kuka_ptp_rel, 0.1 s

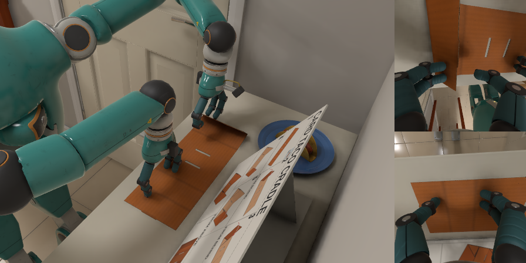R joints 120 14 -77 77 96 -88 -7, 421 157 17, 0 1 -100, -9 100 1, 75, tips 0 -47 145, 12 44 146, -12 45 146. L joints 59 107 -35 117 -68 78 -53, 403 366 40, 2 -17 -99, 9 -98 17, 46, tips 0 32 129, 12 -31 131, -12 -31 130. Torso joints 417. Base. Camera 797 -266 686, -41 61 -68, 81 59 5

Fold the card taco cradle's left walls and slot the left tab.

R: GRIP(77.7)
L: PTP_REL {A1 -0.75, A2 1.56, A3 -0.16, A4 -0.68, A5 1.65, A6 -1.13, A7 -2.16}
L: GRIP(49.4)
L: SET_thumb({thumb_x 0.0, thumb_y 2.0, thumb_z 1.4})
L: SET_index({index_x 0.0, index_y -3.5, index_z 3.8})
L: SET_middle({middle_x 0.0, middle_y -3.6, middle_z 4.0})
